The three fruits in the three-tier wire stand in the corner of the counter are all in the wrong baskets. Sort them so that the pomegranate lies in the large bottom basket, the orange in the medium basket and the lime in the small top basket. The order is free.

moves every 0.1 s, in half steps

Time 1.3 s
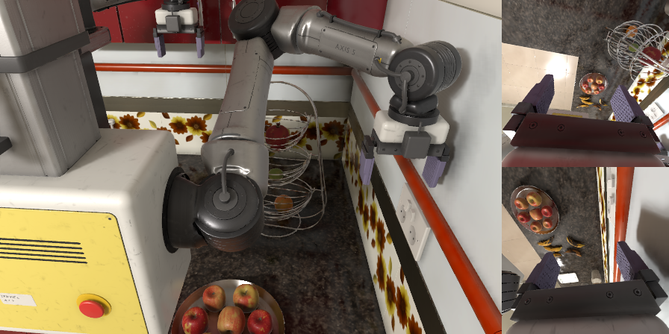C531 R557583369500600500600500491094e501533429 L450558482500600500600500491094e385528436

hold
B500504497
B500516489
B500531479
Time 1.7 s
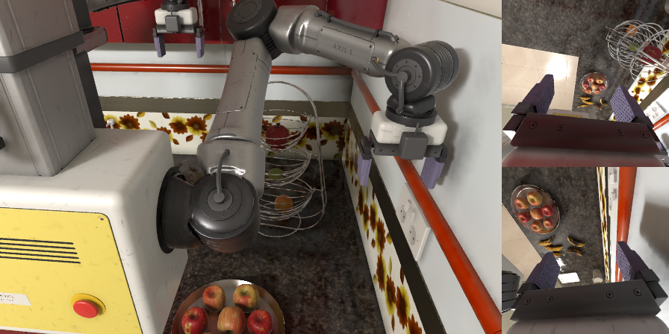C531 R554582367500600500599500489094e500533428 L450558482500600500599500489094e384528437

B500545469
B499555462
B497559458
B495559459
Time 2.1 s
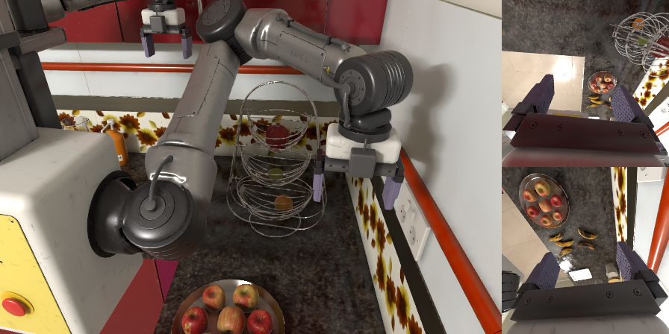C531 R532583355500600500598500478094e487533422 L441558481500600500598500478094e372528443

B494552463
B494542470
B495528479
B497514490
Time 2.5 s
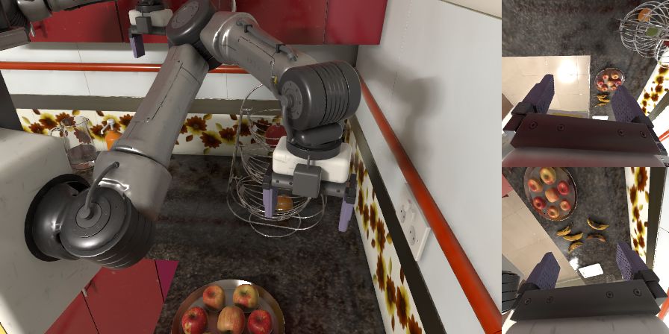C531 R515583346500600500596500470094e474533416 L435558479500600500596500471094e362528447

hold
hold
hold
hold
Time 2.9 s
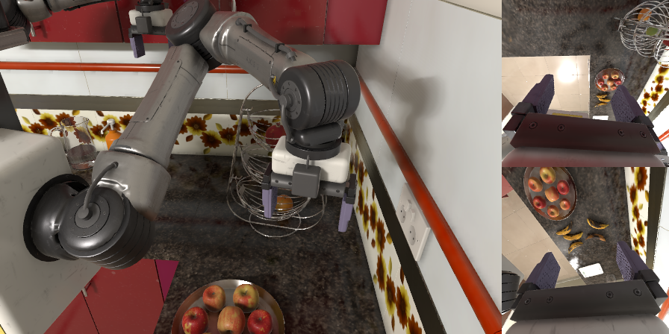C531 R516583346500600500596500471094e474533416 L435558479500600500596500471094e361528447

hold
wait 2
R499500496500502500500
R499498493500504500500
R498496488500508500500e513506500
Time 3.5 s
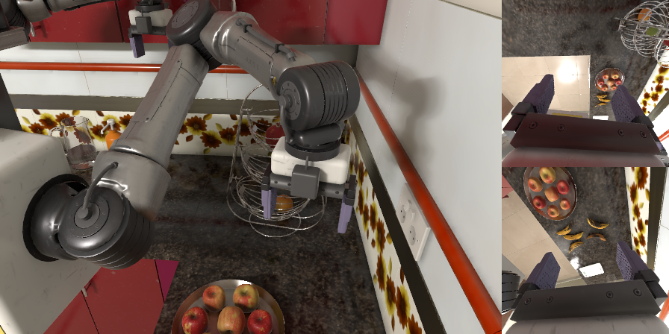C531 R516583345500600500595500469094e474533416 L435558479500600500596500471094e361528447

R496496485499510498500e517510499
R493496480499512498500e521512500
R492494475499514498500e526512497
R493492472499518498500e530514496
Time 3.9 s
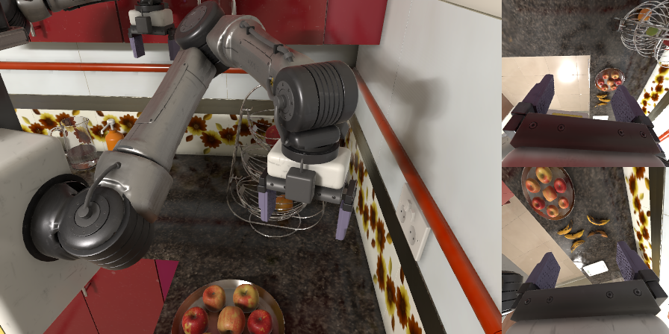C531 R515581341501600499592499461094e479535415 L435558479500600500596500471094e361528447

R488492471497520497500e533518496
R486490467497522497500e536518493
R483488464496524495500e540520492
R482484463496526495500e544524490
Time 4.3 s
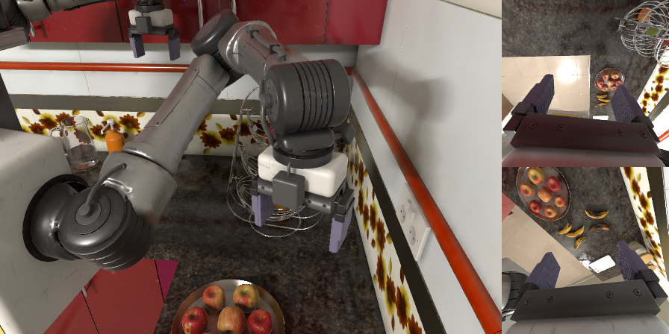C531 R512579335503600497585496447094e486538414 L435558479500600500596500471094e361528447

R479482463495528494500e547526487
R476480462494530492500e550530485
R474478462492532491500e553532482
R472476463491534489500e555534478
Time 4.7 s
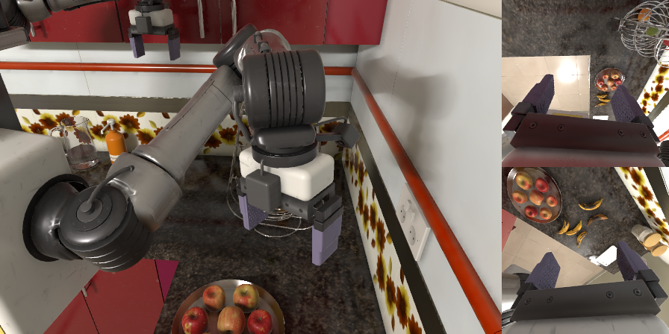C531 R507575327508599492571489430094e496544411 L435558479500600500596500471094e361528447

R469472466490536488500e556538477
R467470470488536486500e558540470
R465468474486536486500e558544467
R465464480483536483500e556544464
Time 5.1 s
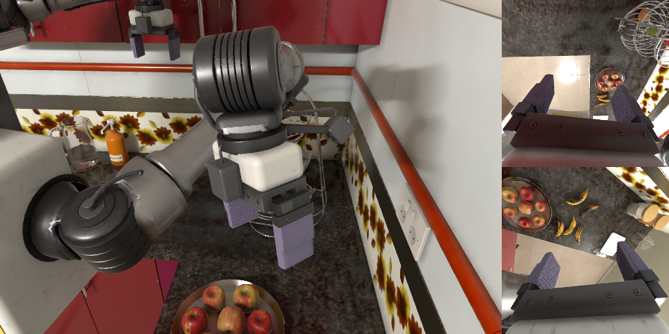C531 R500569320514597480549476416094e508552405 L435558479500600500596500471094e361528447

R463462484481536480500e556544458
R463462490478536480500e555546454
R465462495475536479500e551546449
R466462503474534478500e553548445
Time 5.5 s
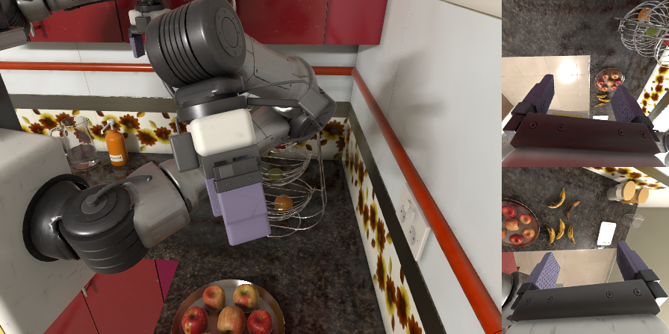C531 R492560318521589460520456412094e520562395 L435558479500600500596500471094e361528447

R466460510470532476500e551546436
R470460517465530474500e549546433
R475462526462526477500e543546436
R477464535455522480500e537546432
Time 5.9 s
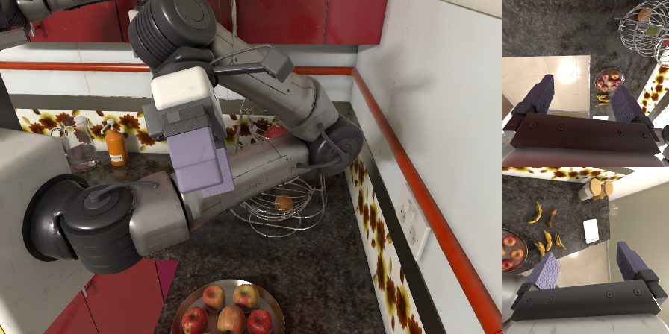C531 R486552322524572435492435425094e529571382 L435558479500600500596500471094e361528447

R482464544449516485500e528544443
R486466556444510492500e520542455
R490468569438506500500e513542463
R491472580432502510500e508540472
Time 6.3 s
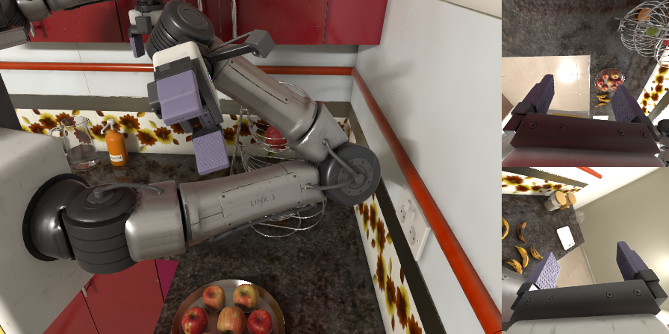C531 R483545333522538410482411458094e534581372 L435558479500600500596500471094e361528447

R493472592426500517500e507542484
R501472604419500521500e503542487
R512468615408500524500e505542481
R530460626395500528500e507532465
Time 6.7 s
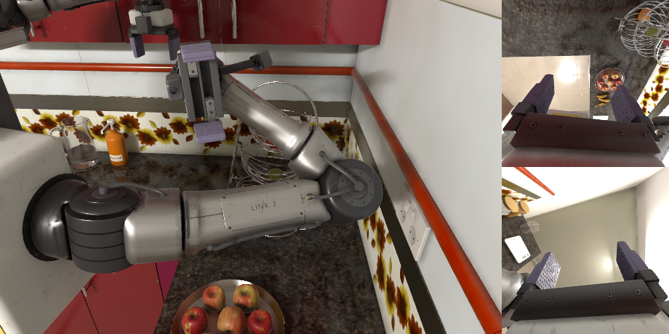C531 R483539355520484403495401516094e535590368 L435558479500600500596500471094e361528447

R551460630394500529500e510520450
R567468624404500528500e509506445
R579478614418498530500e509498448
R586488603426494530500e507492450
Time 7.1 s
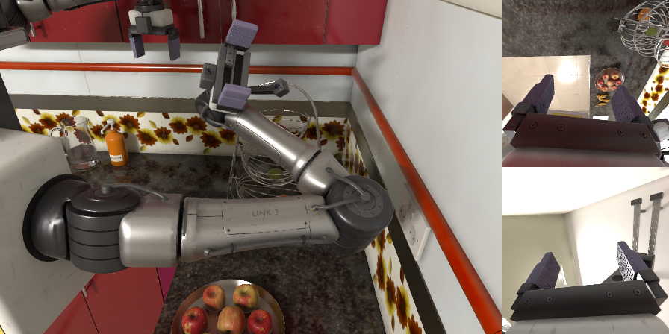C531 R496532380530430435512435575094e537592357 L435558479500600500596500471094e361528447

R588498593436490533500e505492459
R590506586446484532500e503490466
R586510582456478534500e504490476
R578512575467470535500e501490492
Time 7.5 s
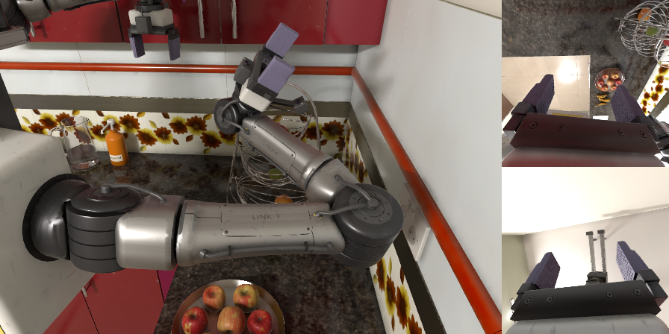C531 R514533399552420470514473595094e538590350 L435558479500600500596500471094e361528447

R567512571478464536500e503490500
R556510568488456536500e499490511
R545506569496452539500e500486521
R532504567505448540500e497488528
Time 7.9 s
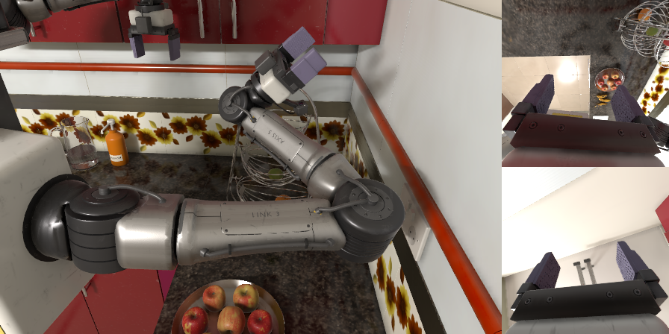C531 R526536413576435497491484598094e538588351 L435558479500600500596500471094e361528447

R518502566511448541500e499484530
R508502566515446542500e498484533
R499502564516448544500e497482534
R490504560517450546500e496482532 Le498498501
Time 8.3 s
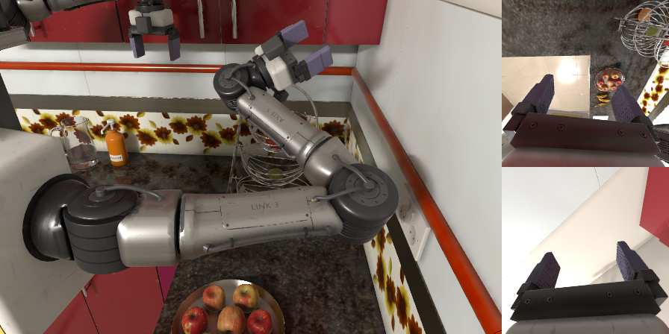C531 R529538426588459522463469588094e538585357 L435558479500600500596500471094e361528447

R482504557517454546500e495478528
R475506555516458547500e493478532
R469506550514460545500e492480530
R462506545513462547500e494476524
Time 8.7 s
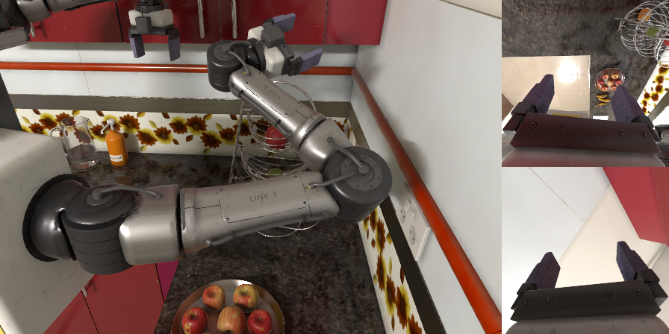C531 R524539438587484547453445569094e536581364 L435558479500600500596500471094e361528447

R458508540510466546500e494478524
R456510534509470545500e494478521
R453516531506472545500e493480519
R455520524502476546500e495478512
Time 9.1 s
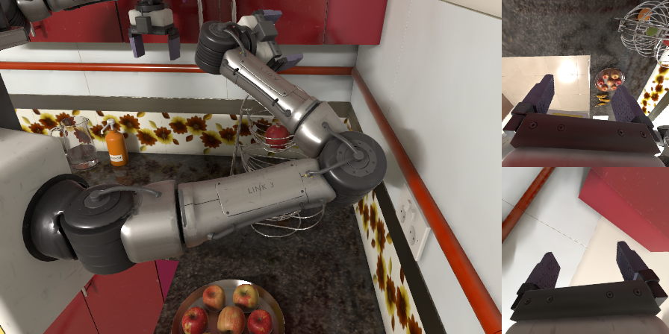C531 R515541445576507565461426554094e535576368 L435558479500600500596500471094e361528447

R457528520497480544500e495480509
R460532515496484542500e495486509
R465540511491488539500e495488507
R471546506487492537500e498492501
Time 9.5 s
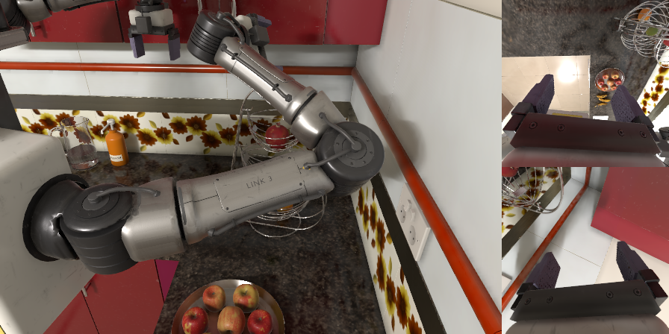C531 R507548449561531573479418553094e534573370 L435558479500600500596500471094e361528447

R477554501483496535500e500494497
R483560496480500532500e502496493
R489562491479504531500e504498489
R494564487477506529500e502502490
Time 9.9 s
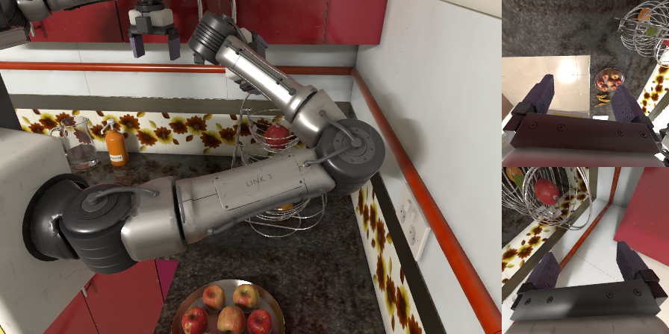C531 R503560448551554567498423564094e534572369 L435558479500600500596500471094e361528447

R496566485476508525500e504502489
R499564483475508523500e504504489
R500560482477508522500e504506489
R502556480479508518500e502506490
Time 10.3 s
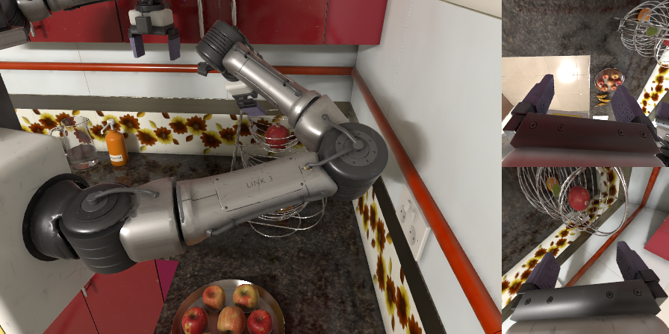C531 R502573445543573554515436575094e535573367 L435558479500600500596500471094e361528447

R502550477480508514500e502508490
R502542480482508513500e504504489
R502538483485508513500e504504489
R501528486488506510500e502504493
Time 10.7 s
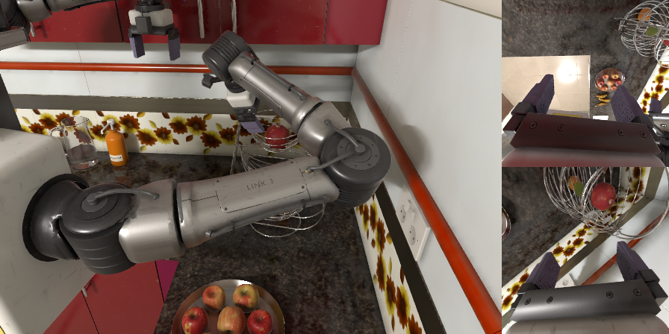C531 R503583441538583541525448582094e536574364 L435558479500600500596500471094e361528447

R501524486490506506500e502502493
R499516490493504504500
R501508494495502504500
hold
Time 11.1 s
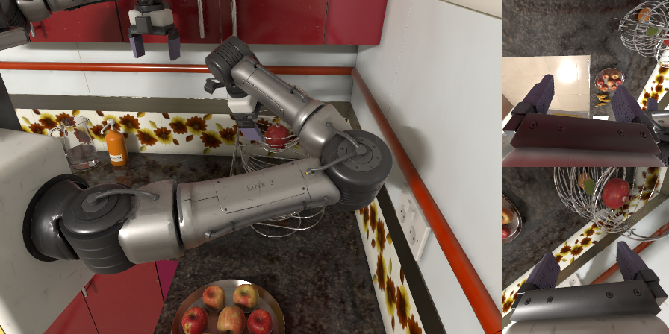C531 R503586438536586535529454584094e536574364 L435558479500600500596500471094e361528447

R500502500
hold
hold
R504486507506516508460
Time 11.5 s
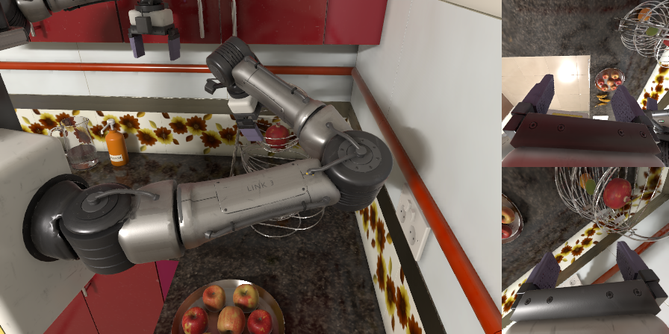C531 R503587438536587535529454584094e536574363 L435558479500600500596500471094e361528447

R506472516511534517460
R506462523516556526460e491474523
R509458526521572532500e488464523
R510454528524580535460e487456519
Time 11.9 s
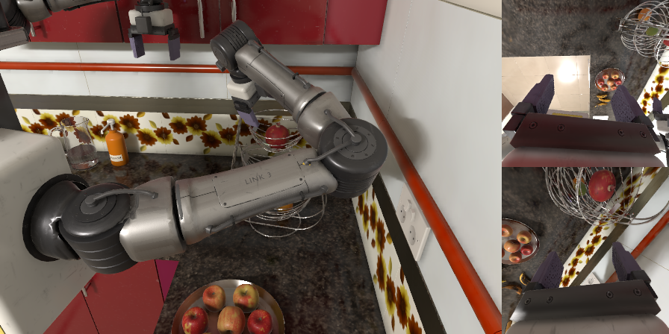C531 R504580443533589532565454561077e534570368 L435558479500600500596500471094e361528447

R510454528524582535467e486454517
R510456531523582533500e484454518
R511460535521582532500e481452518
R511464538520584530500e481460524
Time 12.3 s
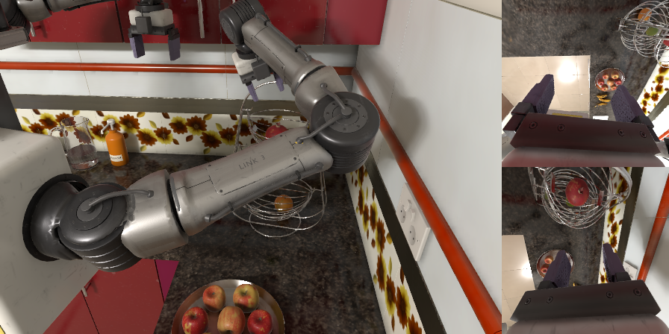C531 R506571449529592528595469505054e531560371 L435558479500600500596500471094e361528447

R511470538520584530500e482474531
R512480537519584529500e484488531
R512486537519586529500e485488528
R511490535517586527500e481474521
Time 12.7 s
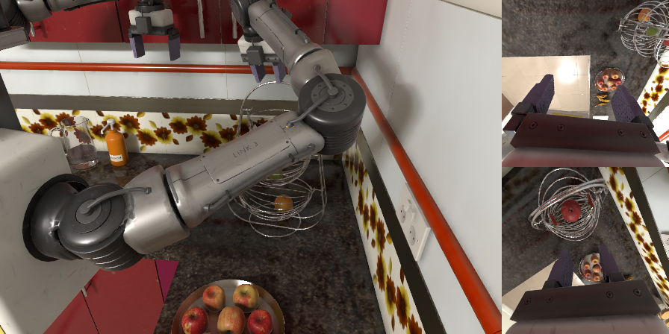C531 R509566457525594524583492445044e527556378 L435558479500600500596500471094e361528447

R511492535518586524500e481476521
R513498534518586524500e484488524
R512500537516586526500e484496531
R512502537515586524500e483496533
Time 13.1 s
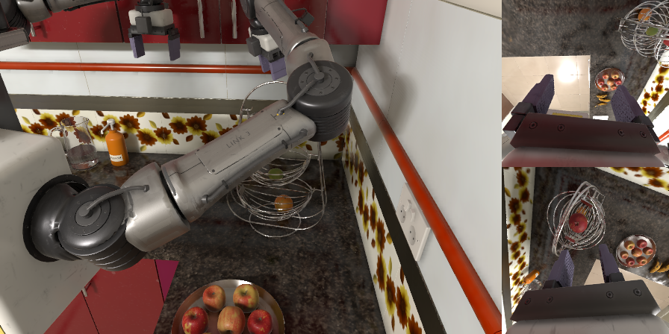C531 R511565464521596520534512407044e524552383 L435558479500600500596500471094e361528447

R512502537512584521500e482496531
R511504535510570518500
R511504535506552513500
R511504535501528510500
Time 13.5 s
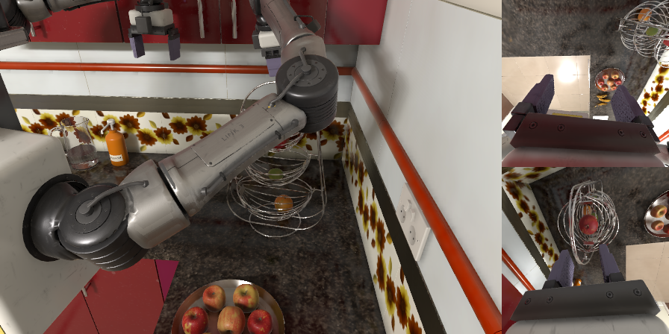C531 R514565472518597517482520404044e520552390 L435558479500600500596500471094e361528447

R511502535498510507500
R509502529
R507502520498500501500
R503502510
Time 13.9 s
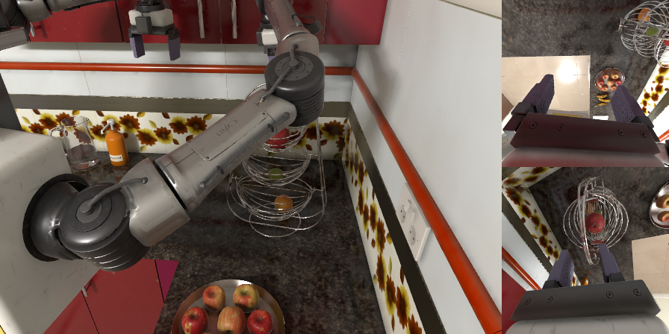C531 R516566478515598515477518404044e515552396 L435558479500600500596500471094e361528447

hold
hold
hold
R500512500497500503500
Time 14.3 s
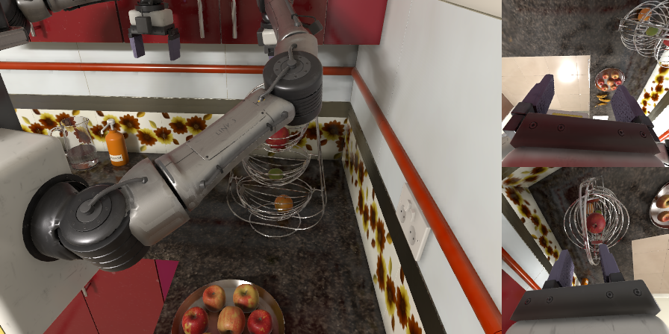C531 R516566478515598514477518404044e515552396 L435558479500600500596500471094e361528447

R500524503492500506500
R499538506491500511500
R499544506489500512500
R501548504487502513500
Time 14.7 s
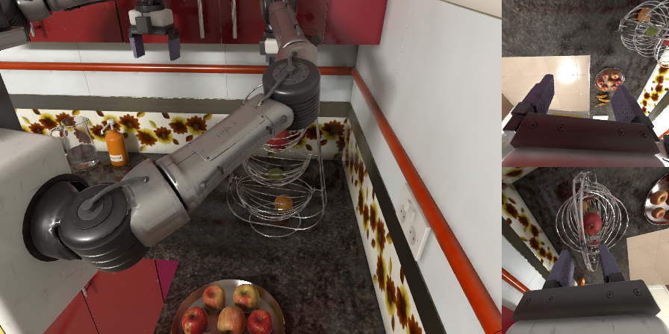C531 R516574479507599507476509403044e515555399 L435558479500600500596500471094e361528447

R500544503487502513500
R500540503491500511500
R500536500494500508500e501510504
R500526500
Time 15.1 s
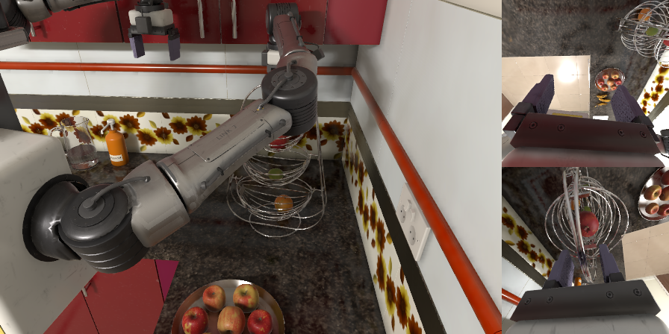C531 R516583480500600501475501403044e514559401 L435558479500600500596500471094e361528447

R502518499498500501500
hold
R500504500
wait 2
R500500500500500500493
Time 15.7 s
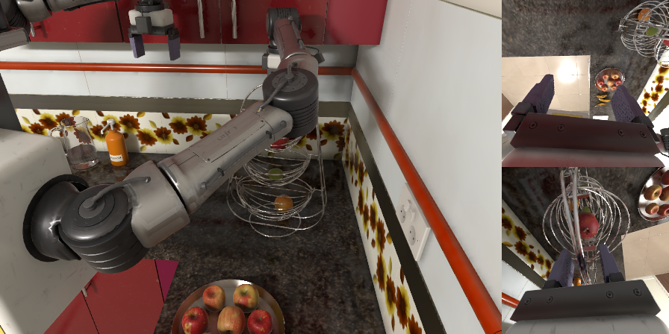C531 R516584480500600500475500403044e515560401 L435558479500600500596500471094e361528447

hold
hold
R500500500500500500493
R500500500500500500493
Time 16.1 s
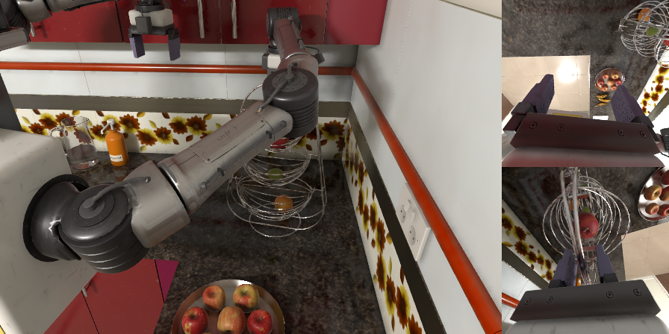C531 R516584480500600500475500403030e515560401 L435558479500600500596500471094e361528447

R500500500500500500493
R500500500500500500493
R500500500500500500493
R500500500500500500493
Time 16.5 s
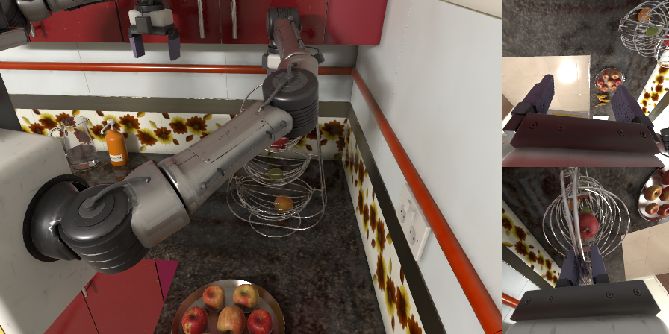C531 R516584480500600500475500403016e515560401 L435558479500600500596500471094e361528447

R500500500500500500493
R500500500500500500494
R500500500500500500496
R500500500500500500497
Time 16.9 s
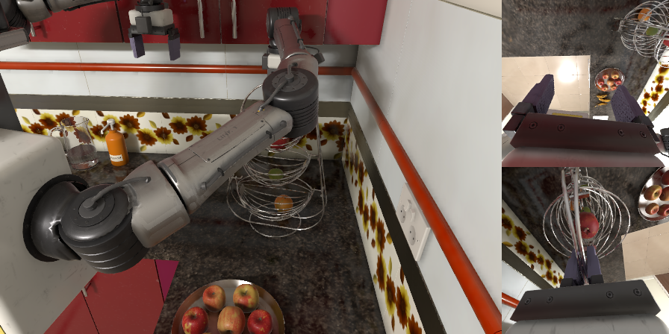C531 R516584480500600500475500403010e515560401 L435558479500600500596500471094e361528447

hold
R500494500500498500497 L498506501500490497493
R500484500498494501500 L498516501498472491500
R497474500500490500497 L498522504495448488500
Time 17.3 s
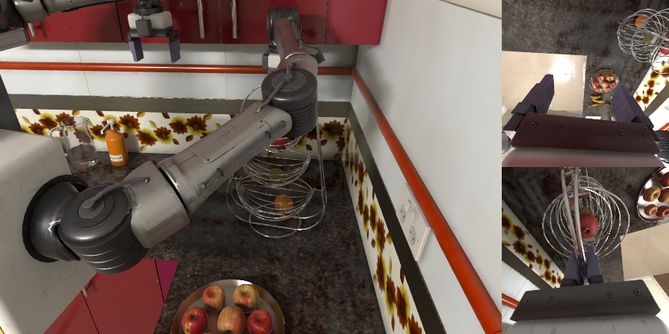C531 R516584480500600500478499402010e515560401 L435561479504600499599496484094e360528448

R497464500500484500500 L498526507493424488500
R494466499500474500500 L498528507490410488500e470488502
R487472497500462500500 L495528507488406486493e467484498
R479480497501452502500 L497528505486406486500e469486497
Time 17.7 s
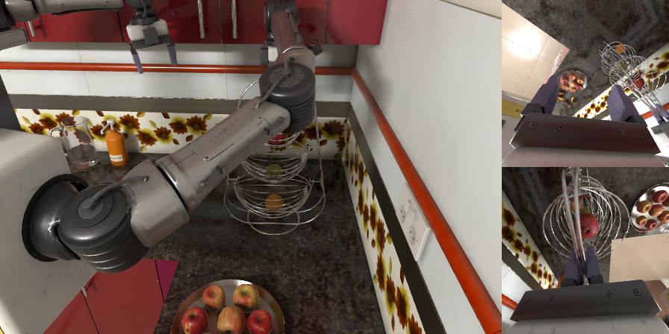C531 R514579479500600500500500400009e514558402 L434567480514599498588488547080e354526448

R478486495501446502500 L497528505481406487493e473490499
R478490495501442502500 L498528507478406487500e476490496
R478490495500444500500 L498528507477406488493
R476492494500444500500 L497528505475406489500
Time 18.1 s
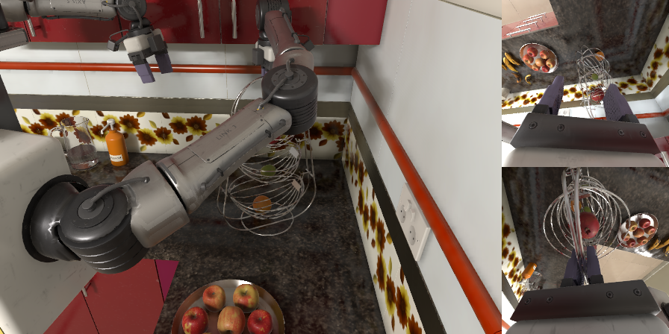C531 R509579478500600500541500409009e514558401 L433573481525597496537494593066e349524448

R476492494500444500500 L497526505473408489493
R478490495500442500500e501490492 L498528507468410490500
R478490495500444500500e499482493 L496528508465410490493e480502507
R478488495500444500500e499486493 L497528505465412490500e475506511
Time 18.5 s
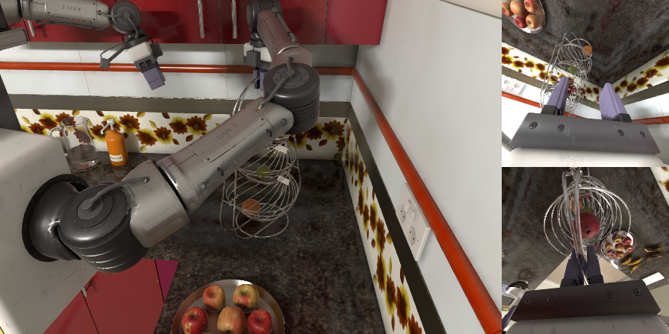C531 R504579476500600500576500435009e515557400 L432579482536593494473517595052e345523448

R478492495500444500500e500496497 L497528505463412490493e476510512
R475490495500442500500e499498498 L497528505458412491500e476514515
R478490495500444500500e500498500 L498528507457414492493e479512512
R478490495500444500500e500498500 L497526505454416492500e480514514
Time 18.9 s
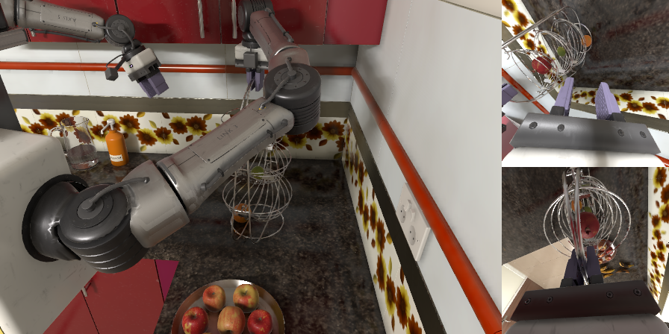C531 R499579475500600500596500472009e515558399 L432585483546588493427543553038e340525451

R478492495500444500500e499496498 L497526505452418493493e482512510
R478492495500442500500e496484495 L495528507450418493500e480516514
R478490495499442498500e496482495 L498526507448420494493e483514511
R479488497499444498500e497490500 L498526507445422494500e483514511
